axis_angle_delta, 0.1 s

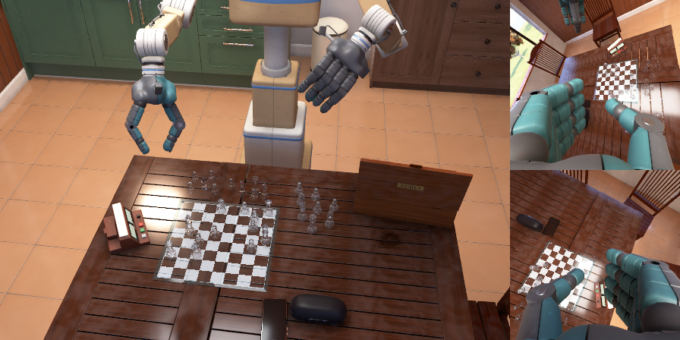R 853 -231 452, 54 6 -84, 37 -91 17, 40, tips 0 -35 181, 43 31 184, 14 31 184, -14 31 184, -43 31 184. L 639 184 498, 49 -61 -63, -85 -16 -51, 39, tips 0 34 180, 43 -31 184, 14 -31 184, -14 -31 184, -43 -31 184. Camera 1947 221 1353, -74 -12 -66, -14 99 -2

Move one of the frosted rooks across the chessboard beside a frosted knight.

right position: 0.0 0.0 0.0; gripper: 4.0; thumb: 0.0 0.0 0.0; index: 0.0 0.0 0.0; middle: 0.0 0.0 0.0; ring: 0.0 0.0 0.0; little: 0.0 0.0 0.0
left position: -1.7 -1.1 -0.1; rotation: -0.09 0.96 -0.27 7.6; gripper: 4.0; thumb: 0.0 0.0 0.1; index: 0.0 0.0 0.0; middle: 0.0 0.0 0.0; ring: 0.0 0.0 0.0; little: 0.0 0.0 0.0
